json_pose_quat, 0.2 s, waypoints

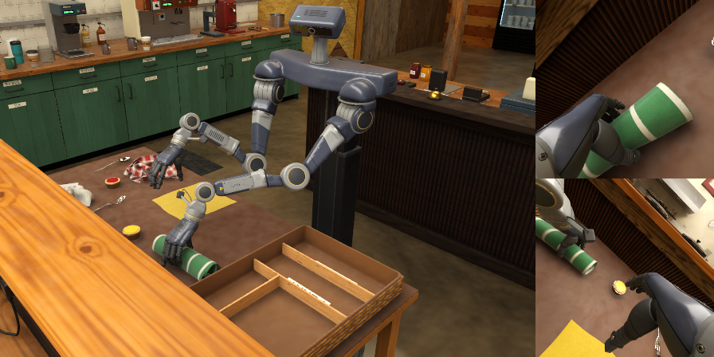R 544 -268 163, 14 3 -99, 98 17 14, 96, tips 15 -12 123, 21 106 124, 4 107 125, -12 107 122, -28 104 102. L 686 -24 23, 0 0 -100, -100 -2 0, 70, tips 15 -3 124, 21 -103 125, 4 -72 126, -13 -72 122, -28 -71 109. Base. Camera 1403 1121 964, -63 -64 -44, -71 70 0
{"right": {"position": [0.544, -0.268, 0.163], "rotation": [0.044, 0.644, 0.762, 0.053], "gripper": 0.096, "thumb": [0.015, -0.012, 0.123], "index": [0.021, 0.106, 0.124], "middle": [0.004, 0.107, 0.125], "ring": [-0.012, 0.107, 0.122], "little": [-0.028, 0.104, 0.102]}, "left": {"position": [0.686, -0.024, 0.023], "rotation": [0.001, -0.714, 0.700, 0.001], "gripper": 0.070, "thumb": [0.015, -0.003, 0.124], "index": [0.021, -0.103, 0.125], "middle": [0.004, -0.072, 0.126], "ring": [-0.013, -0.072, 0.122], "little": [-0.028, -0.071, 0.109]}, "base": [0.000, 0.000, 0.000]}

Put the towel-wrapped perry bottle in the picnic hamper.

{"right": {"middle": [0.004, 0.107, 0.126]}, "left": {"position": [0.686, -0.025, 0.023], "rotation": [0.000, -0.715, 0.699, 0.001], "gripper": 0.056, "thumb": [0.015, -0.004, 0.124], "index": [0.021, -0.104, 0.125], "middle": [0.004, -0.065, 0.125], "ring": [-0.013, -0.066, 0.122], "little": [-0.028, -0.066, 0.109]}}
